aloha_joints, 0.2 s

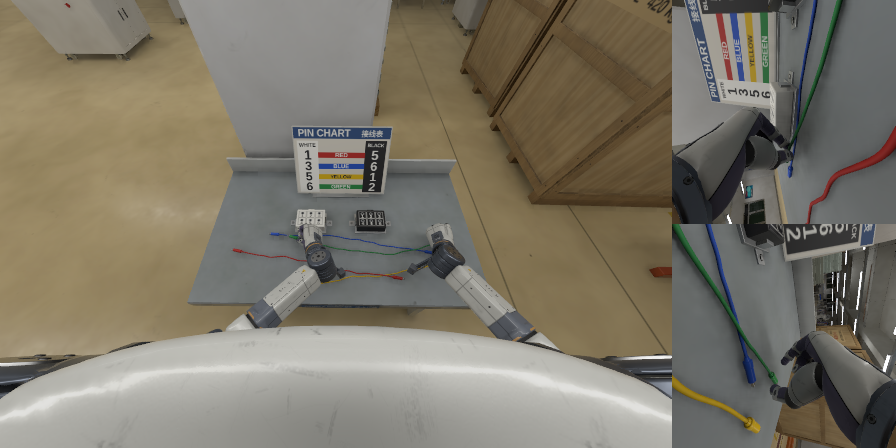R joints -4 36 -26 96 -26 -48 27, 497 -377 34, 23 -60 -76, 96 25 10, 21, tips 15 21 124, 15 72 126, 7 44 74, -10 40 66, -22 40 59. L joints 6 7 -45 84 -52 -67 28, 506 127 30, 30 68 -67, -94 32 -10, 0, tips 13 -39 126, 16 -54 126, 6 -44 68, -10 -41 60, -21 -40 54. Torso joints 853. Base. Head 0 58. Camera 119 0 750, 53 0 -85, 0 -100 0
[0.110, 0.128, -0.791, 1.466, -0.911, -1.167, 0.485, 0.00, 0.013, -0.039, 0.126, 0.016, -0.054, 0.126, 0.006, -0.044, 0.068, -0.010, -0.041, 0.060, -0.021, -0.040, 0.054, -0.066, 0.622, -0.445, 1.673, -0.455, -0.840, 0.471, 0.22, 0.015, 0.021, 0.124, 0.015, 0.072, 0.126, 0.007, 0.044, 0.074, -0.010, 0.040, 0.066, -0.022, 0.040, 0.059, 0.853, 0.000, 0.000, 0.000, 0.001, 1.011]

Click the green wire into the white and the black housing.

[0.110, 0.129, -0.790, 1.467, -0.910, -1.166, 0.485, 0.00, 0.015, -0.050, 0.123, 0.018, -0.044, 0.123, 0.006, -0.044, 0.068, -0.011, -0.042, 0.060, -0.021, -0.041, 0.054, -0.056, 0.567, -0.460, 1.613, -0.598, -0.855, 0.491, 0.16, 0.015, 0.026, 0.124, 0.015, 0.066, 0.126, 0.006, 0.044, 0.074, -0.010, 0.041, 0.066, -0.021, 0.040, 0.059, 0.853, 0.000, 0.000, 0.000, -0.002, 1.010]
